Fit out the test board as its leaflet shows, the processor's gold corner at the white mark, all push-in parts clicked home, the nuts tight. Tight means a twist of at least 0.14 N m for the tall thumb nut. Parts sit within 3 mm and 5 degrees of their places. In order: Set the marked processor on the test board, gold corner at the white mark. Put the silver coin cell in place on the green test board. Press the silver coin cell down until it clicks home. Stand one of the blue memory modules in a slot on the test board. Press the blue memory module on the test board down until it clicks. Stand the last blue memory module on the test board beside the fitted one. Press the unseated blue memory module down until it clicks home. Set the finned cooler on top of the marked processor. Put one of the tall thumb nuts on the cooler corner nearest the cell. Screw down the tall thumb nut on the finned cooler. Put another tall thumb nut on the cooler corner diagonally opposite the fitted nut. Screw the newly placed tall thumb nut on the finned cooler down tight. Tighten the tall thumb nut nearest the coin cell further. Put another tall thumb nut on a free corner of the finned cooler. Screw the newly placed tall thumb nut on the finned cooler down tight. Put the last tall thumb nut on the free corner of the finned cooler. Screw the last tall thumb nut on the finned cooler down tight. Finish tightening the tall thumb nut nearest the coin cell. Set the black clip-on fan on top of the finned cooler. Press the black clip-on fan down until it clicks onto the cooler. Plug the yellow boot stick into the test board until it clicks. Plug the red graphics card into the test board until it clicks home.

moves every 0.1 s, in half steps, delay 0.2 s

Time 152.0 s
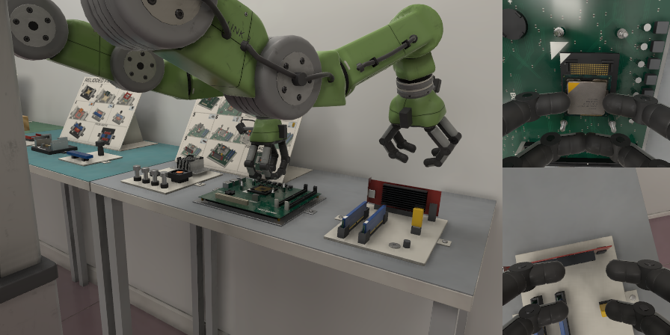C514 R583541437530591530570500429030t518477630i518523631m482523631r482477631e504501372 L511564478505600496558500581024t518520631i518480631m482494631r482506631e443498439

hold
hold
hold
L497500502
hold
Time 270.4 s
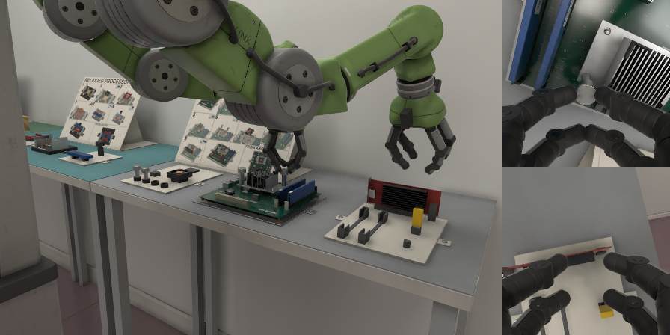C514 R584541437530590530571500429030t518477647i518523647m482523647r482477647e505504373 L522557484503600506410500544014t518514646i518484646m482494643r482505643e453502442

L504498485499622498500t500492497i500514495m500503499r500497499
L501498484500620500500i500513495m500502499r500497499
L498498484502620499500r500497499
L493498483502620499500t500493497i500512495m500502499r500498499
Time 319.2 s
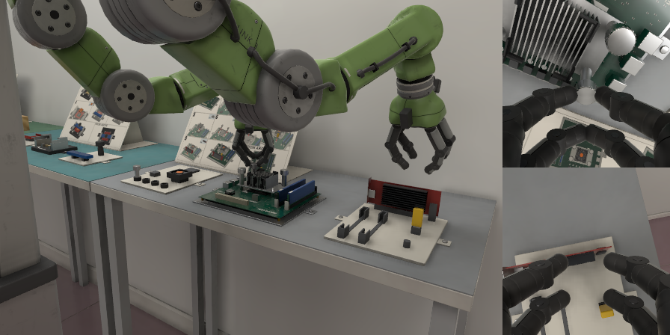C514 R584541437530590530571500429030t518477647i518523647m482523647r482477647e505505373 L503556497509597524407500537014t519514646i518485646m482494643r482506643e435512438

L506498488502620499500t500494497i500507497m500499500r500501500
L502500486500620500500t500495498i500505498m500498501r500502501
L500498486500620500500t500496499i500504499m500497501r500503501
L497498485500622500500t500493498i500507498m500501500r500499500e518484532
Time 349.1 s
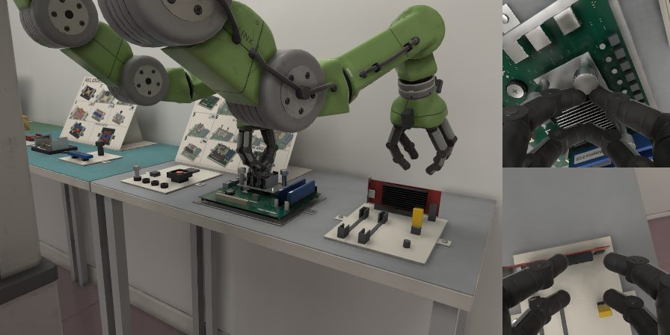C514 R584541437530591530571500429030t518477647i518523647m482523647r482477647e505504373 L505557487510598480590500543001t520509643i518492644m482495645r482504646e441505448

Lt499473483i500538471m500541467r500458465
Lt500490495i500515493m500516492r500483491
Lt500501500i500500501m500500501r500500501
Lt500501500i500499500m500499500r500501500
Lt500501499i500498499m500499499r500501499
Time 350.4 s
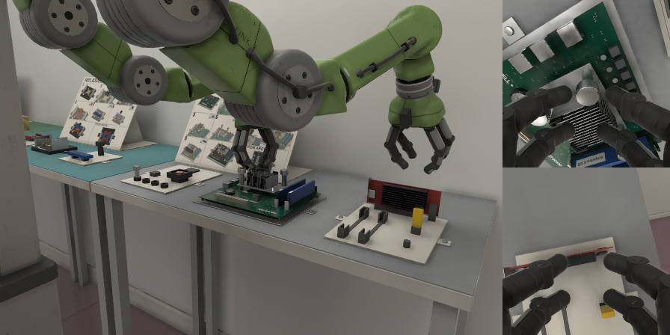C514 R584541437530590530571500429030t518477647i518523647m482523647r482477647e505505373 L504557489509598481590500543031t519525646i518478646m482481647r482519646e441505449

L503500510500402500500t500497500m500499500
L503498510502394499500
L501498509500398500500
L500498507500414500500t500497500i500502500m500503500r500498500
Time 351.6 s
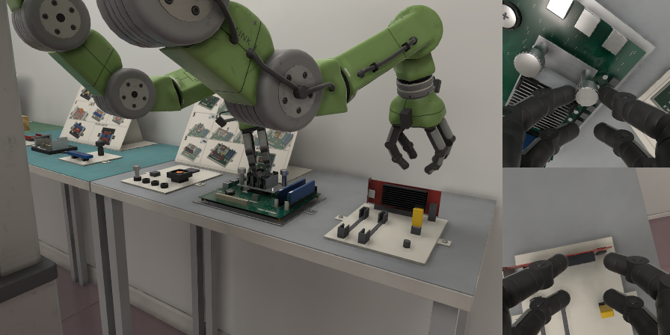C514 R584541437530590530571500429030t518477647i518523647m482523647r482477647e505505373 L506557493520598499505500600018t519518647i518484647m482488647r482514646e436511443

Lm500505500r500495500
Lm500505500r500494500
Lr500495500
Lt500492497i500512496m500511495r500489495
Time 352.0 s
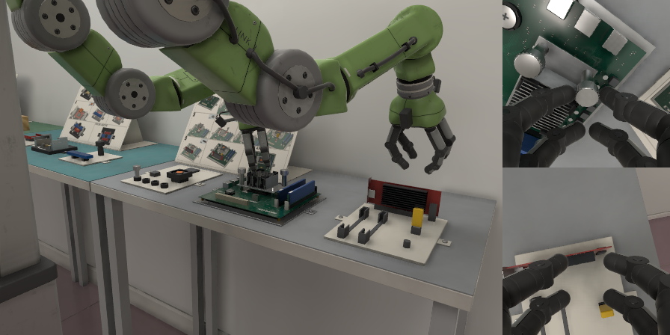C514 R584541437530590530571500429030t518477647i518523647m482523647r482477647e505505373 L506557493520598499505500600019t518518647i518482647m482493647r482510647e436511443

Lt500474488i500536481m500534477r500467478
Lt500497499i500506498m500507497r500493497
Lt500481491i500528485m500529482r500471483
Lt500467479i500546466m500545461r500455462
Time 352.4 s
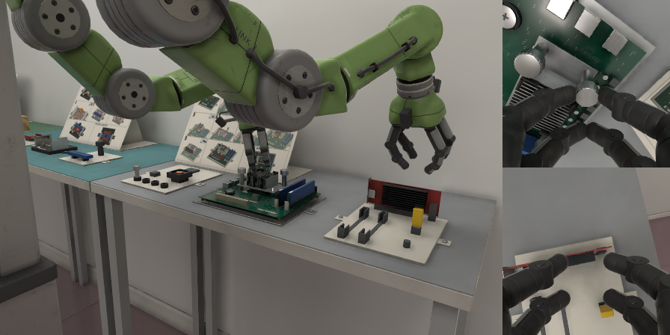C514 R584541437530590530571500429030t518477647i518523647m482523647r482477647e505505373 L506557493520598499506500600013t518515646i518486646m482496646r482505646e436511443

Lt500459471i500553453m500551446r500448447
L499498498500504500500t500460471
L498496494500530500500
L499496491502558499500r500450448
L497496490500570497500
L495496489500572500500t499462473
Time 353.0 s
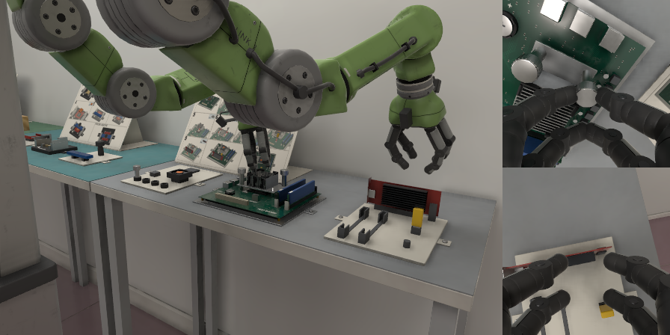C514 R584541437530591530571500429030t518477647i518523647m482523647r482477647e505505373 L506558492520598495526500596012t519514645i518486646m482496646r482505646e437510444

L496496488500574500500
L498496487500576500500
L500496486500574500500
L502496482499570498500
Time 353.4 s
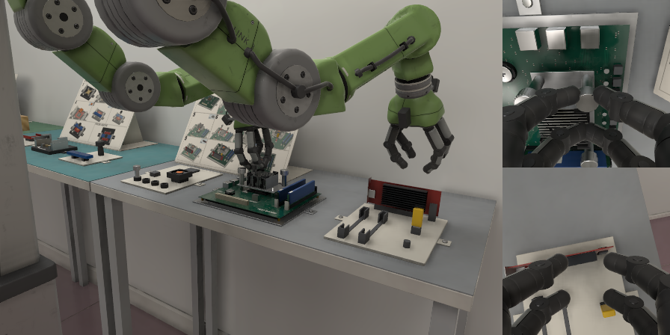C514 R583541438530590530571500429030t518477647i518523647m482523647r482477647e505505373 L503558492514598485572500569007t520511644i518489645m482496646r482505646e439507448

L504494482499544498500
L508494480t497470477i500547456
Lt498479485i500545458
L512494479t498480485
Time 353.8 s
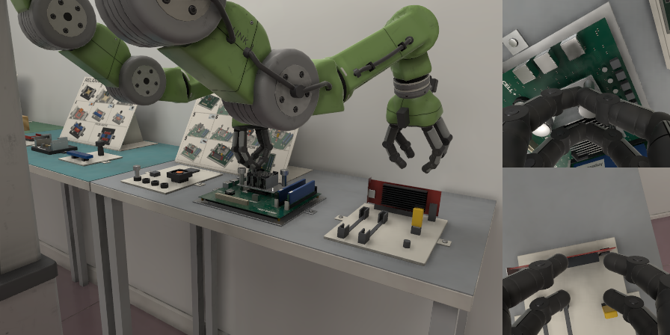C514 R583541438530591530571500429030t518477647i518523647m482523647r482477647e505505373 L502558492509598482590500543000t520499637i518492644m482496646r482505646e441505449

Lt498516509i500494503m500490501r500510501
Lt498521509i500488503m500484501r500515501
Lt498523509i500487503m500483501r500516501
L515498480497502500500t497527508i500491501m500486501
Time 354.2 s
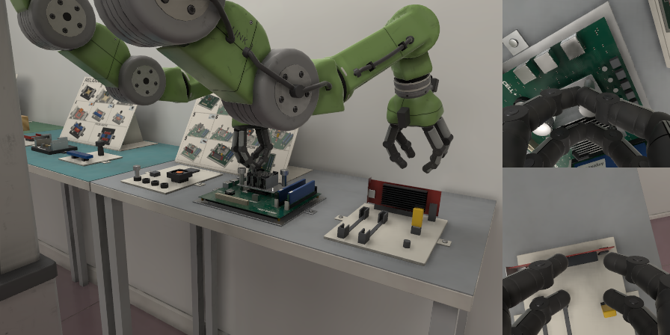C514 R583541438530590530571500429030t518477647i518523647m482523647r482477647e505505373 L502557492509598482590500543000t521499639i518490645m482494646r482507646e441505449

Lt497530509i500495500
Lt496533509
Lt496536509
Lt495540509m500499500
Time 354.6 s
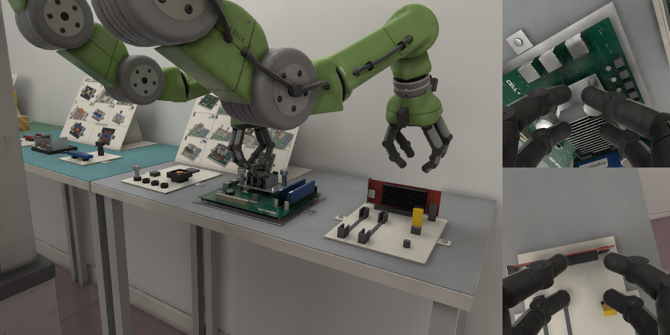C514 R583541438530590530571500429030t518477647i518523647m482523647r482477647e505505373 L501557491508598482590500543009t521504640i518479647m482479647r482521647e441504449

Lt495543509
Lt496522503
Lt501488499
Lt502479498
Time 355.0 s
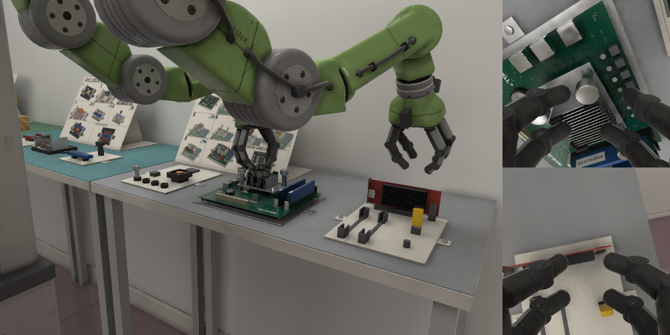C514 R585542436530591530570500429030t518477647i518523647m482523647r482477647e505505373 L505557489508598481591500542050t516544649i518478647m482479647r482521647e442504449

Lt502481498
hold
L497496500
L502482499
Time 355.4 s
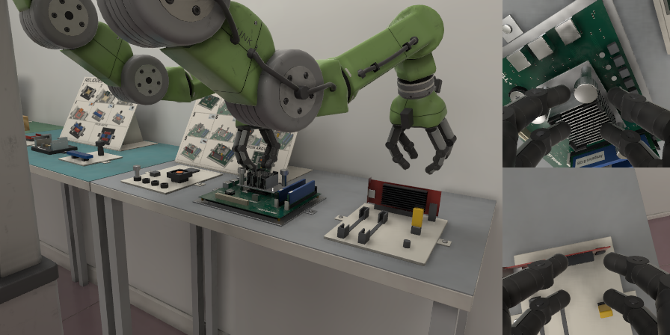C514 R584541437530590530571500429030t518477647i518523647m482523647r482477647e505505373 L504557489509598481591500542029t518524647i518478647m482478647r482521647e442504449

L497466500t501500500i500499500m500499500r500501500
L472458502500494500500
L443460509500490500500
L408476516499484498500
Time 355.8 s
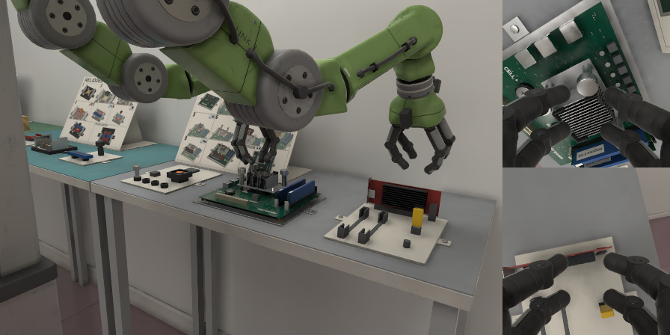C514 R584542437530591530571500429030t518477647i518523647m482523647r482477647e505505373 L503553489509598481591500542028t518522647i518478647m482478647r482521647e442504449

L386492522497480500500
L378500525497478500500
Re502502503 L380500524497478500500e437500484
L380500524497478500500
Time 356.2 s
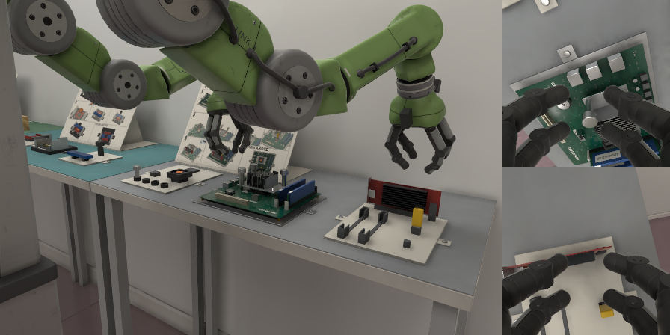C514 R584541437530590530571500429030t518477647i518523647m482523647r482477647e505505373 L483548493513598482584499554028t519522647i518478647m482478647r482522647e431507447

L380500524497478500500
L379502522497478500500
L380502524498478501500
L380502524498478501500
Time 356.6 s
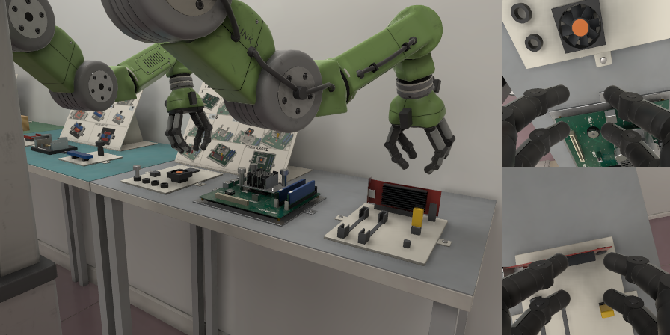C514 R584541437530591530571500429030t518477647i518523647m482523647r482477647e505505373 L455548499518597483573499568029t519522647i518478647m482478647r482522647e415508441

L381504523497478500500
L395516518497480500500
L416530516498484501500
L450538509500490503500
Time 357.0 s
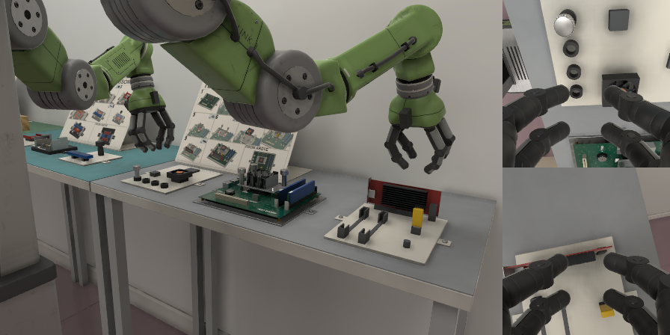C514 R583541437530590530571500429030t518477647i518523647m482523647r482477647e505505373 L431550504522596484561499579029t519522647i518478647m482478647r482522647e407507440

L480534502
L494520499
L499506498
hold
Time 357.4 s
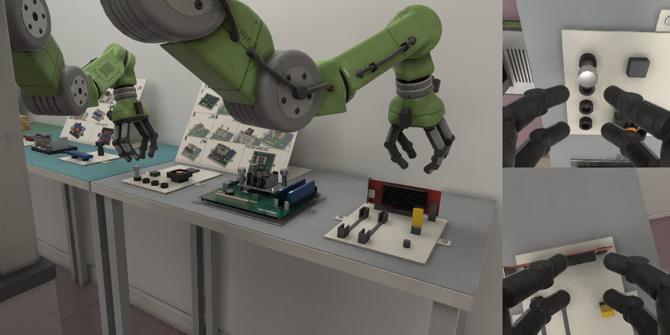C514 R584541437530590530571500429030t518477647i518523647m482523647r482477647e505505373 L424557506521597485557500582029t519522647i518478647m482478647r482522647e406510440

hold
hold
hold
L499500498
hold
